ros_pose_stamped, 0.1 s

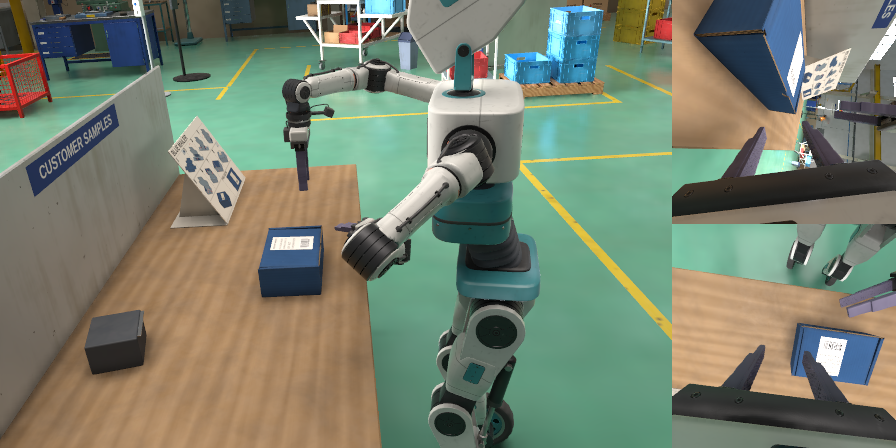R 512 -77 209, 0 1 -100, -23 97 0, 70. L 368 46 92, 65 -70 -30, 37 -6 93, 67. Base. Camera 17 1421 820, 24 -87 -43, -97 -24 -6
right_pose: {position: {x: 0.5123, y: -0.0768, z: 0.2088}, orientation: {x: -0.113, y: 0.994, z: 0.003, w: 0.002}}
right_gripper: {position: 0.0696}
left_pose: {position: {x: 0.3684, y: 0.0456, z: 0.0916}, orientation: {x: 0.712, y: 0.380, z: 0.151, w: 0.570}}
left_gripper: {position: 0.0665}
base: {forward: 0.0000, left: 0.0000, turn_left: 0.000}

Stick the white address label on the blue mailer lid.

right_pose: {position: {x: 0.5149, y: -0.0845, z: 0.2117}, orientation: {x: -0.113, y: 0.994, z: 0.000, w: 0.002}}
left_pose: {position: {x: 0.3567, y: 0.0434, z: 0.1006}, orientation: {x: 0.733, y: 0.339, z: 0.119, w: 0.578}}
left_gripper: {position: 0.0700}
base: {forward: -0.0001, left: 0.0000, turn_left: 0.000}
